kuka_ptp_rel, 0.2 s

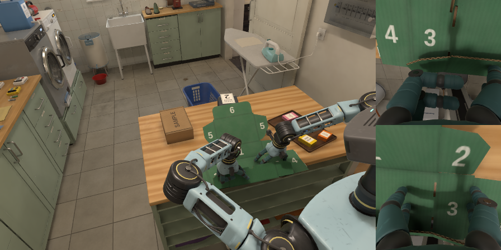R joints 110 36 -121 109 -96 63 -10, 490 -137 909, 25 -2 -97, -13 -99 -1, 112, tips 19 -66 131, 19 66 131, -19 67 131, -19 -66 131. L joints 109 32 -117 102 -78 72 -34, 462 122 926, 1 4 -100, -14 -99 -4, 53, tips 19 90 116, 19 21 85, -19 21 85, -19 91 116. Torso joints 682. Base. Camera -93 470 1756, 74 -27 -62, -40 -91 -8

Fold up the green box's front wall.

R: PTP_REL {A1 0.02, A2 0.02, A3 0.00, A4 0.05, A5 -0.01, A6 0.01, A7 0.03}
L: PTP_REL {A1 0.02, A2 0.02, A3 0.00, A4 0.05, A5 -0.01, A6 0.00, A7 0.03}
L: GRIP(54.6)
L: SET_thumb({thumb_x -5.3, thumb_y -0.8, thumb_z 0.9})
